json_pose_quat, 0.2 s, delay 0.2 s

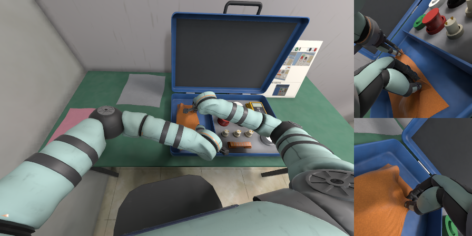R 498 -202 807, 0 0 -100, 98 -21 0, 0, tips 13 33 103, 17 44 105, 4 43 104. L 341 -174 807, 1 0 -100, -97 25 -1, 0, tips 14 -34 103, 19 -45 105, 4 -43 103. Base. Head -12 49. Camera 150 -18 1324, 52 -13 -85, -20 -98 3
{"right": {"position": [0.498, -0.202, 0.807], "rotation": [0.000, 0.777, 0.629, -0.001], "gripper": 0.000, "thumb": [0.013, 0.033, 0.103], "index": [0.017, 0.044, 0.105], "middle": [0.004, 0.043, 0.104]}, "left": {"position": [0.341, -0.174, 0.807], "rotation": [0.003, -0.611, 0.792, -0.001], "gripper": 0.000, "thumb": [0.014, -0.034, 0.103], "index": [0.019, -0.045, 0.105], "middle": [0.004, -0.043, 0.103]}, "base": [0.000, 0.000, 0.000], "head": [-0.202, 0.851]}

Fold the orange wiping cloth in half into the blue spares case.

{"right": {"position": [0.498, -0.203, 0.805], "thumb": [0.014, 0.046, 0.098], "index": [0.017, 0.035, 0.101], "middle": [0.004, 0.041, 0.103]}, "left": {"position": [0.341, -0.174, 0.805], "rotation": [0.003, -0.611, 0.792, -0.002], "thumb": [0.015, -0.045, 0.099], "index": [0.017, -0.036, 0.101], "middle": [0.004, -0.041, 0.103]}}
